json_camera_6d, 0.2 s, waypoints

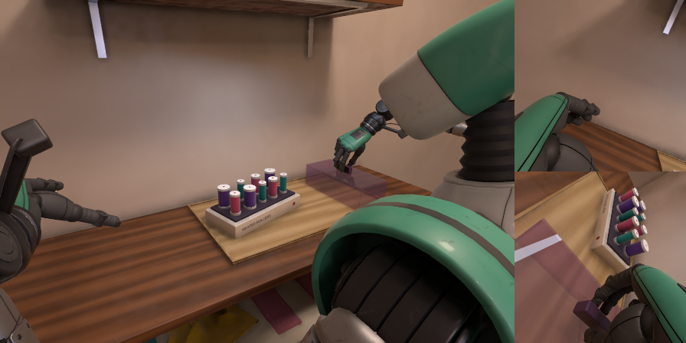R 302 -18 1023, -16 79 59, -87 18 -47, 23, tips 15 29 125, 24 66 126, 7 66 125, -10 40 66, -21 39 59. L -253 47 427, 26 16 95, 88 36 -30, 96, tips 15 12 123, 21 -106 124, 4 -106 125, -13 -107 122, -28 -104 102. Base. Camera 452, -1 -94 -35
{"right": {"position": [0.302, -0.018, 1.023], "rotation": [0.476, 0.589, -0.654, -0.865, 0.179, -0.468], "gripper": 0.023, "thumb": [0.015, 0.029, 0.125], "index": [0.024, 0.066, 0.126], "middle": [0.007, 0.066, 0.125], "ring": [-0.010, 0.040, 0.066], "little": [-0.021, 0.039, 0.059]}, "left": {"position": [-0.253, 0.047, 0.427], "rotation": [0.388, -0.921, 0.045, 0.884, 0.358, -0.301], "gripper": 0.096, "thumb": [0.015, 0.012, 0.123], "index": [0.021, -0.106, 0.124], "middle": [0.004, -0.106, 0.125], "ring": [-0.013, -0.107, 0.122], "little": [-0.028, -0.104, 0.102]}, "base": [0.000, 0.000, 0.000]}

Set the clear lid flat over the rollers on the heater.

{"right": {"position": [0.301, -0.015, 1.024], "rotation": [0.476, 0.589, -0.653, -0.865, 0.180, -0.468], "gripper": 0.023, "thumb": [0.015, 0.028, 0.125], "index": [0.024, 0.066, 0.126], "middle": [0.007, 0.066, 0.125], "ring": [-0.010, 0.041, 0.066], "little": [-0.021, 0.039, 0.060]}, "left": {"position": [-0.253, 0.048, 0.427], "rotation": [0.388, -0.920, 0.045, 0.884, 0.358, -0.301], "gripper": 0.096, "thumb": [0.015, 0.012, 0.123], "index": [0.021, -0.106, 0.124], "middle": [0.004, -0.106, 0.125], "ring": [-0.013, -0.107, 0.122], "little": [-0.028, -0.104, 0.102]}, "base": [0.000, 0.000, 0.000]}
